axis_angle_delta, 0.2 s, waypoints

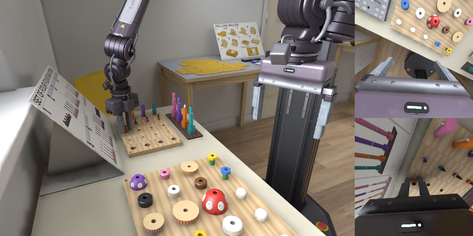R 482 -380 755, 0 0 -100, -99 -14 0, 22. L 420 143 928, 0 0 -100, 0 -100 0, 110. Camera 856 304 1133, -61 -67 -42, -73 69 -3

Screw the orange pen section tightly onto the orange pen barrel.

right position: 0.0 -0.1 0.4; rotation: -0.36 -0.19 -0.91 0.3; gripper: 0.0
left position: 0.0 0.0 0.0
